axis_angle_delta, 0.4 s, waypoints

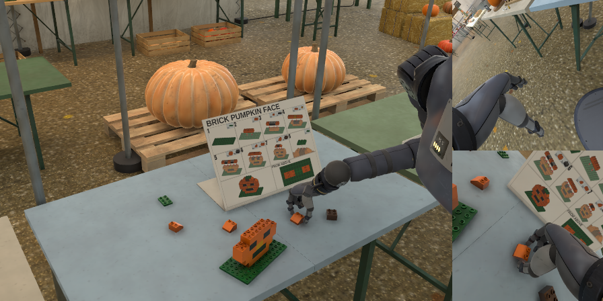R 271 -413 820, 0 0 -100, 57 -82 0, 24, tips 15 19 124, 15 73 126, 6 43 74, -10 40 66, -21 39 59. L 186 249 866, -6 -2 -100, -100 -6 6, 96, tips 15 12 123, 21 -106 124, 4 -106 125, -13 -107 122, -28 -104 102. Base. Camera 638 711 1676, -10 -87 -48, -99 11 2

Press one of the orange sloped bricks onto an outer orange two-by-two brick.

right position: 0.0 0.0 -0.4; rotation: -0.01 0.00 1.00 0.5; gripper: 1.4; thumb: 0.0 0.6 0.0; index: 0.0 -0.9 0.0; middle: 0.0 0.0 0.0; ring: 0.0 0.1 -0.1; little: 0.0 0.0 0.0
left position: 0.0 0.0 0.0
base: 0.0 0.0 0.0
